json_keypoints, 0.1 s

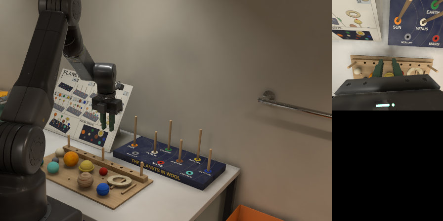R 629 168 145, 9 0 -100, 11 -99 1, 25. Base. Camera -483 -713 731, 82 46 -34, 51 -86 7
{"arm": {"points": [618.5, 167.3, 264.3, 626.5, 190.0, 144.6, 631.5, 145.3, 144.9]}, "base": [0.0, 0.0, 0.000]}

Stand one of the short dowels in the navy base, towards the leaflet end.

{"arm": {"points": [601.9, 221.2, 261.4, 608.5, 244.7, 141.7, 615.5, 200.3, 141.9]}, "base": [0.1, 0.0, 0.000]}
